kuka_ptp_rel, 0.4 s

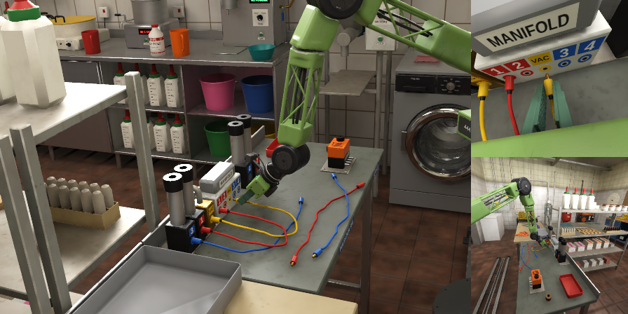R joints -2 58 111 45 -37 -11, 939 -77 43, 58 -41 -71, -58 -82 0, 13. Torso joints 768. Base. Camera 1205 1421 845, -16 -91 -39, -98 20 -7

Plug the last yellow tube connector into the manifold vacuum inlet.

PTP_REL {A1 0.36, A2 0.27, A3 -1.08, A4 0.36, A5 0.61, A6 -0.88}
GRIP(0.3)
